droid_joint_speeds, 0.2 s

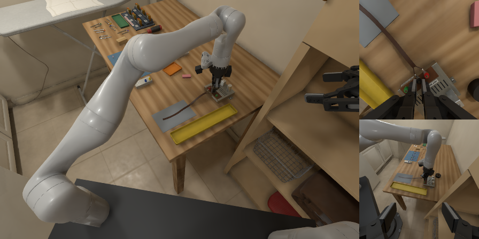R joints 21 -24 37 117 -36 64 81, 369 -267 362, 50 60 -62, 79 -61 5, 85. L joints 27 66 -28 31 26 87 45, 634 -50 57, 0 0 -100, 100 6 0, 9. Camera 14 12 674, 56 9 -83, 16 -99 0

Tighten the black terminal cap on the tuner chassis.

[0.00, 0.00, 0.00, 0.00, 0.00, 0.00, 0.00, 0.00, -0.01, 0.00, -0.04, 0.01, 0.03, 0.00, 0.27, 1.00]
